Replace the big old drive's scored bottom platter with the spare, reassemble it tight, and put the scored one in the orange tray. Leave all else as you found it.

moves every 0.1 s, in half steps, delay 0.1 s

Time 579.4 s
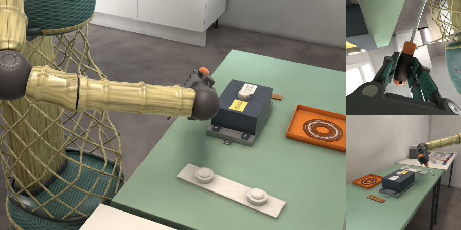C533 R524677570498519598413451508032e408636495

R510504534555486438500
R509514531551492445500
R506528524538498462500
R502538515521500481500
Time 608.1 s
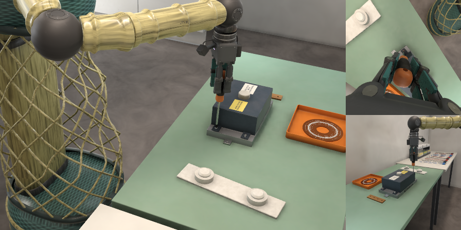C533 R541676562500600500494500600030e438612499

R498504501502604500500e496516501
R500504502502604500500e496516501
R500504502502604500500e501516504
R500504502502604500500e496514501
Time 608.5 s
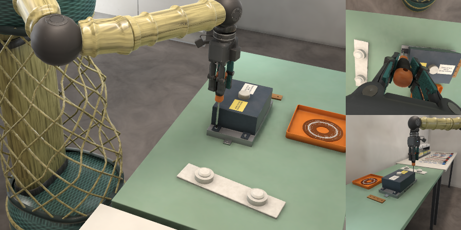C533 R540676562500600500565500576030e438615500

R500504502502604500500e494518500
R500504502502604500500e497520503
R500504502502604500500e497518503
R500504502500604500500e497520503
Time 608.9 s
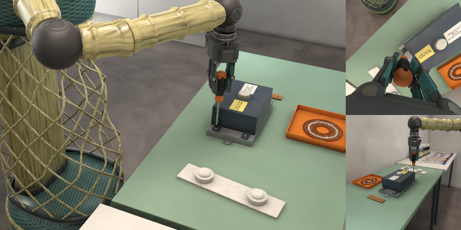C533 R540676562500600500600500509030e438618500

R500504502500602500500
R500504502500570498500
R500504500502528499500
hold
